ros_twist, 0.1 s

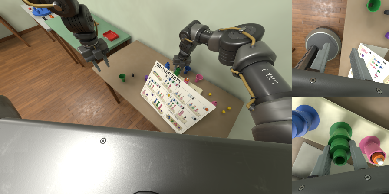R 663 -187 981, 0 0 -100, 0 -100 0, 34. L 471 261 1171, 0 0 -100, 71 -71 0, 40. Camera 115 6 1540, 47 4 -88, 9 -100 0

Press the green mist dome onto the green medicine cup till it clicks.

right_twist: {linear: {x: 0.003, y: 0.003, z: -0.041}, angular: {x: 0.00, y: 0.00, z: 0.00}}
right_gripper: {position: 0.024}
left_twist: {linear: {x: 0.000, y: 0.000, z: 0.000}, angular: {x: 0.00, y: 0.00, z: 0.00}}
left_gripper: {position: 0.040}
